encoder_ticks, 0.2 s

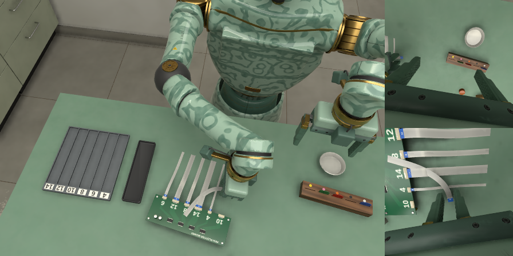R joints 113 1 -82 58 132 -135 10, 634 -32 22, 3 -18 -98, -99 -10 -1, 21. L joints 146 31 -102 88 164 -124 99, 544 161 181, 0 0 -100, 0 100 0, 110. Torso joints 145. Camera 934 -52 784, -51 -12 -85, -24 97 1
3330,2059,1112,2707,3550,513,2161,21,3711,2404,892,3046,3916,640,3175,110,145

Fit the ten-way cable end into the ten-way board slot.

3322,2061,1114,2712,3538,521,2156,17,3711,2404,891,3046,3916,640,3174,110,146
